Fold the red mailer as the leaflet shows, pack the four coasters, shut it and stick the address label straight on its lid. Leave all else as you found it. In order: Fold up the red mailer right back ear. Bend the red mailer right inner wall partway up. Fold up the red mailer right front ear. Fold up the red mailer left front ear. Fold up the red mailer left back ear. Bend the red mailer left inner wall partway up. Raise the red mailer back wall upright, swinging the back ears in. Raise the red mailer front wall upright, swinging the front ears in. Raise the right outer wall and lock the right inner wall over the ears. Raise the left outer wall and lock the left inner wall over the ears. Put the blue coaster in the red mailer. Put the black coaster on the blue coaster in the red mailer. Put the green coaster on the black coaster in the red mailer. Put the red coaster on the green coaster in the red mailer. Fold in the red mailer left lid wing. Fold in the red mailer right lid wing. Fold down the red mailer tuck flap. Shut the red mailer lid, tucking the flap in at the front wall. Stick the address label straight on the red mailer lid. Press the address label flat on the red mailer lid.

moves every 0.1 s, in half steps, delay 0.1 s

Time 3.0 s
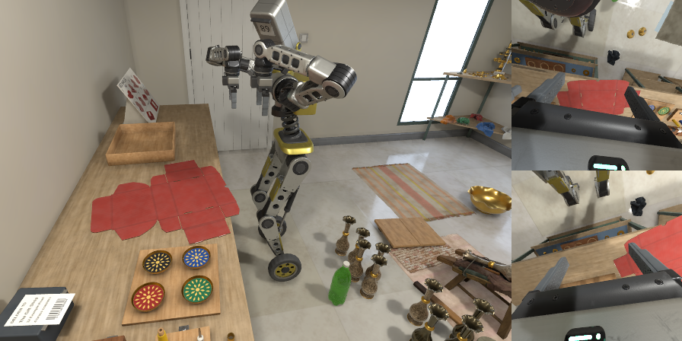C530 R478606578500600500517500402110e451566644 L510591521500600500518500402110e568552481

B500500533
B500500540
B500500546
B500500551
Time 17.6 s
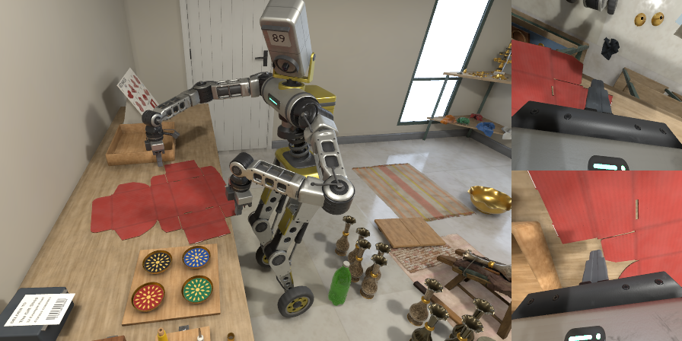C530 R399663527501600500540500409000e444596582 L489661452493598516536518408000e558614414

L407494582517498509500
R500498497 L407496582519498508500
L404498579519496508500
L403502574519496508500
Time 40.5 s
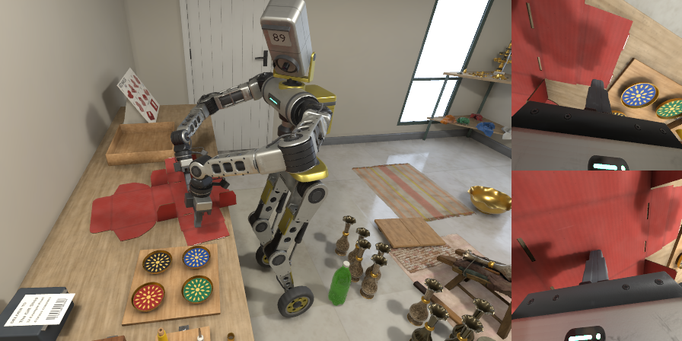C530 R440670493519588456536452420000e447611586 L459660431487599494538500408000e530580412

L573522488504500492500
L587526487505500491500
L583528488504500489500
L578540492503500490500
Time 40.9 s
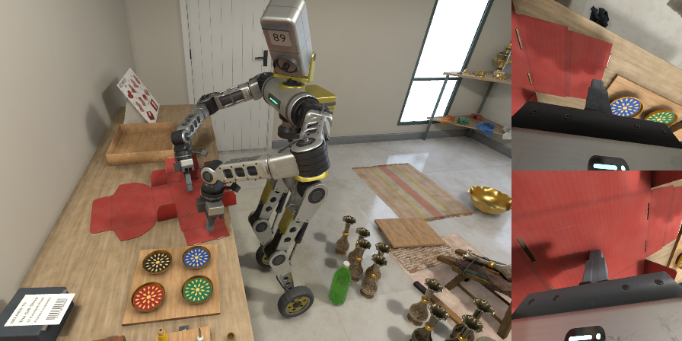C530 R440670493519588456536452420000e447611586 L471663429491600497538500408000e539581409

L566548496504500492500
L538540500
L508522504
L494510512e483496501
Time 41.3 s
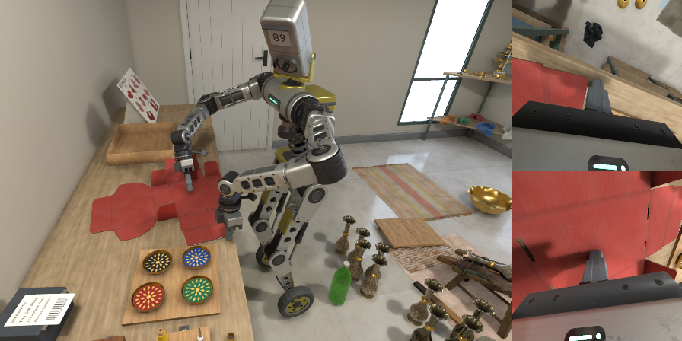C530 R440670493519588456536453420000e447611586 L485671428496600499538500408000e548585408

L489504519
L489496519
L492484512
L490468513
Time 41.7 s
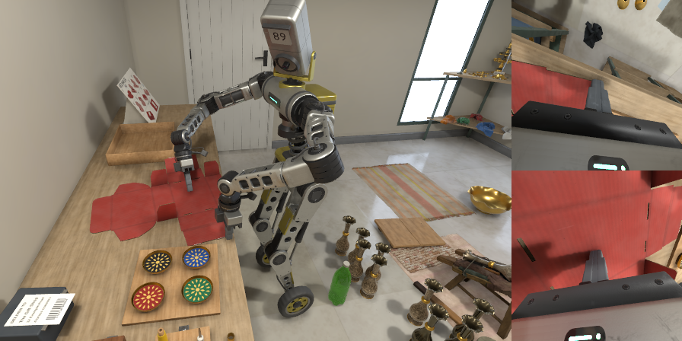C530 R440670493519588457536453420000e448611586 L485672430497600498539499408000e546584408

L488458520
L482450535
L476450550
L463464575
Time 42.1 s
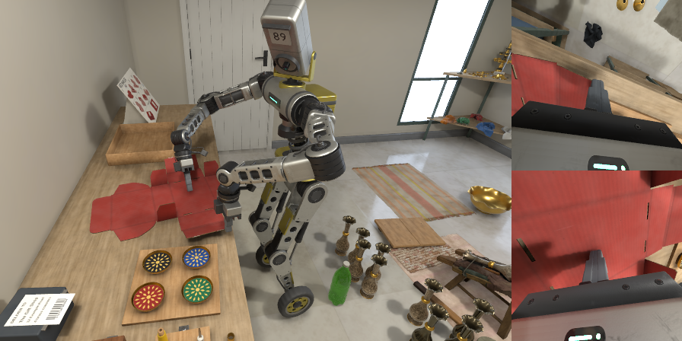C530 R439670494519588457536453420000e448611586 L484663433497600497539498408000e546581408

L455484594e426486516
L466504573e442490513
hold
hold
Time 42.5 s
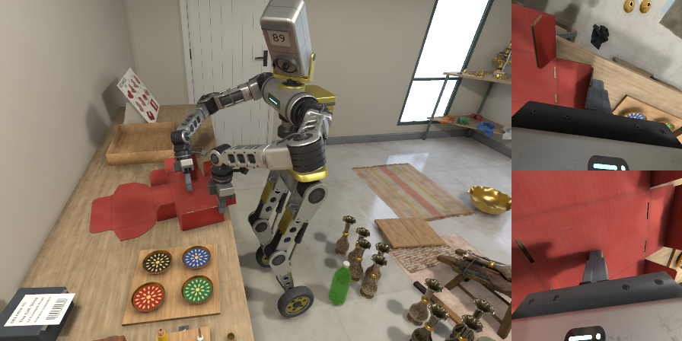C530 R439670494519588456536452420000e447611586 L477658448497600498538499408000e535579411

hold
hold
L457484491502466499500
L418466481502432499500
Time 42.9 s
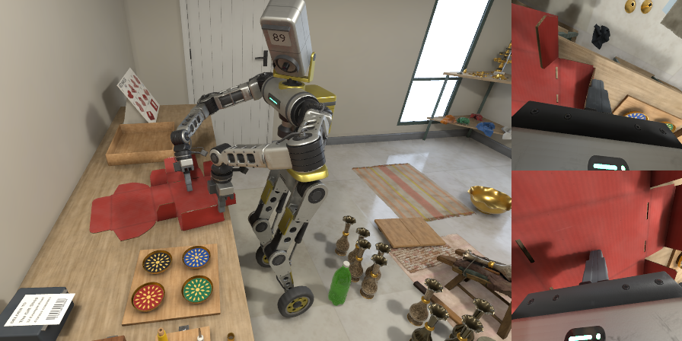C530 R439670494519588457536453420000e447611586 L477658448496600498538500408000e535578411

L399458478502418499500
L401460479503418500500e437482530
L401464484503418500500e430484537
L399472488502418499500e428490544
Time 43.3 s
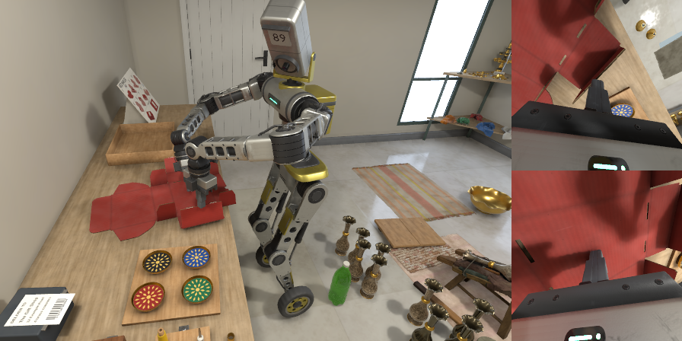C530 R439670494519588457536453420000e447611586 L458649444498600499582500442000e522575416

L396488501502418499500
L393500510501420502500
L397512515501428502500
L406518513500434500500
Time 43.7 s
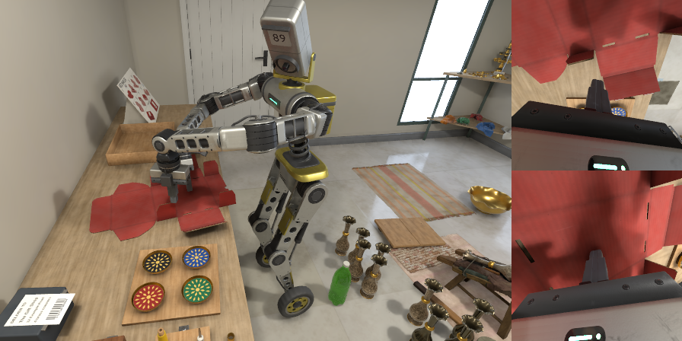C530 R439670494519588457536453420000e447611586 L436645445500600500600500500000e504576428

L422542508500450503500
L442576500496470508500
L464594493496484511500
L477588490496494508500
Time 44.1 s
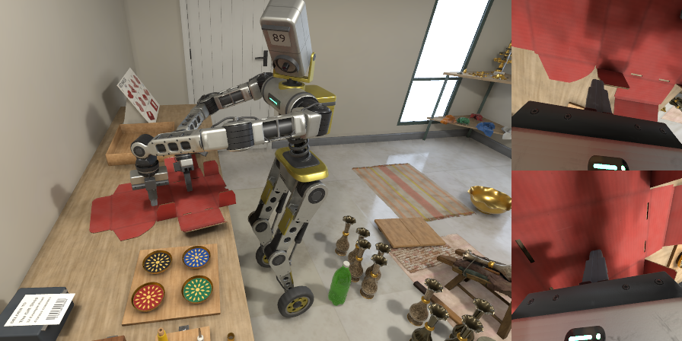C530 R439670494519588456536453420000e447611586 L419654447498600499593502537000e490585444

L495552494
L512508503500502497500
L519476505503502495500
L521464507504500492500
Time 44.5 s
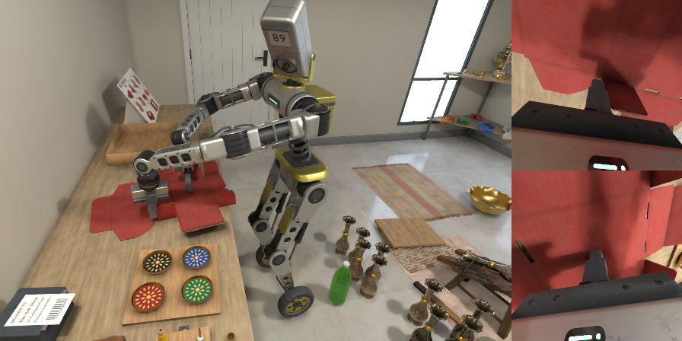C530 R439670494519588457536453420000e447611586 L418665447496600498592505540000e489591447

L523464510504500492500
L528464513
L535466515
L543472519
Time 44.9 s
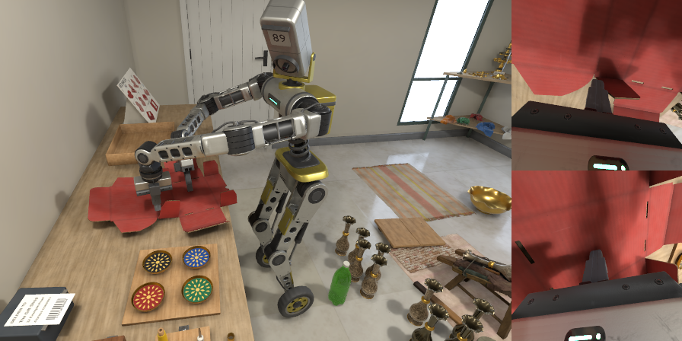C530 R440670493519588456536452420000e447612586 L422657449499600500592501540000e492585441

L547482521e533464464
L553490522
L564500526
L576510532500500497530
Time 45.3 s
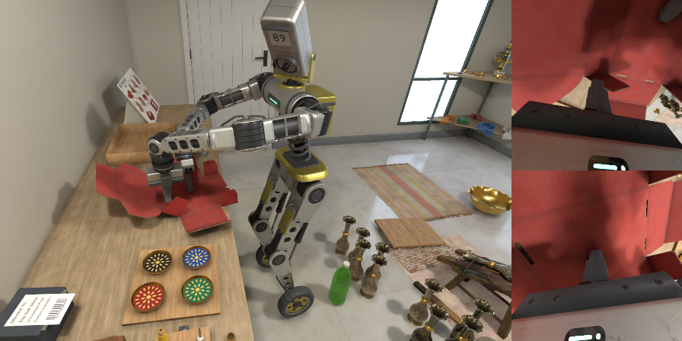C530 R440670493520588456536452420000e448612586 L432651453499600500592501540000e499577433

L579514532504500489500
L572510530510500474540
L557502524513500472540
L547500521510500477540
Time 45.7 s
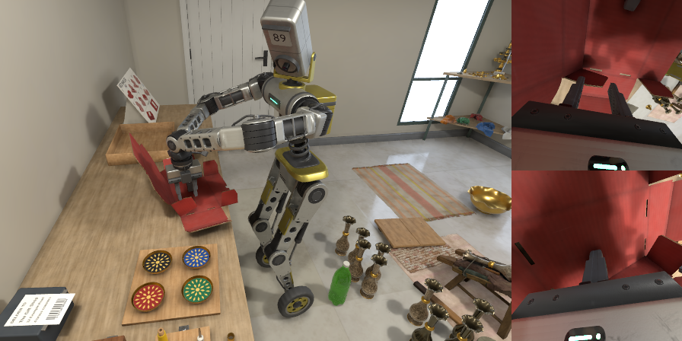C530 R440670493520588456536452420000e448612586 L448652460506600503591493540049e505575427

R510494513 L534504514506500485536
R526452533504504502510
R537422550512504511509
R540418557527504524508
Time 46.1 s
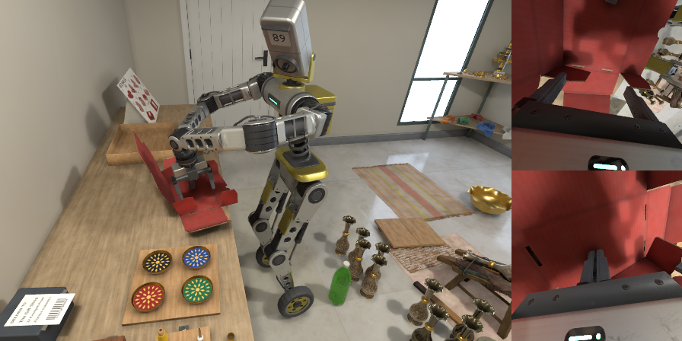C530 R443666496519588457536453419010e447609590 L454650463515599507590483539106e506575426

R540432560540504535500 L504512499
R537442563545506541523
R531460575533506545500
R528482593516506549503
